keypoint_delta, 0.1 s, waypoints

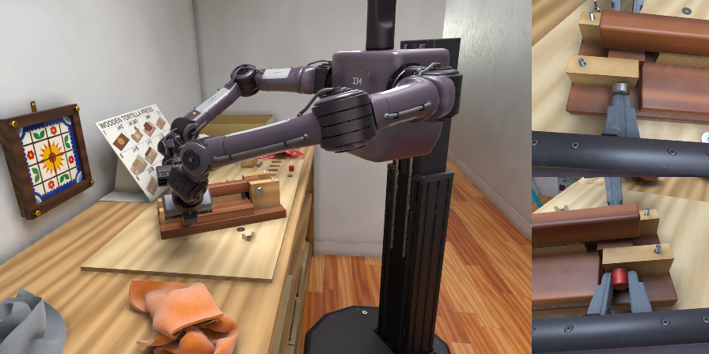R -265 402 1011, 26 54 -80, -95 0 -31, 19. L -219 404 874, -22 71 66, 95 0 32, 0. Base. Camera 1279, -1 32 95, 100 4 0

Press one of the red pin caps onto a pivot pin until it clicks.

R503499493482500493518500505 L497499508501500500501500500 B500500500
